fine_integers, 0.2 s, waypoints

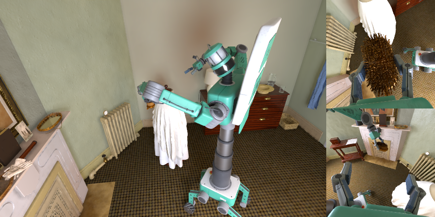R 413 -168 703, 44 78 -45, 78 -58 -25, 116. L 592 142 530, 18 -50 -85, -94 -34 0, 64. Base. Camera -263 1122 1236, 52 -69 -51, -82 -56 -8
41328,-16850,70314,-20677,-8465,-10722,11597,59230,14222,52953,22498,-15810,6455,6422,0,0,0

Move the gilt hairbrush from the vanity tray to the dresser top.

41437,-16785,70280,-20694,-8475,-10715,11600,59313,14282,52926,22486,-15799,6458,5455,-4769,-2077,-297
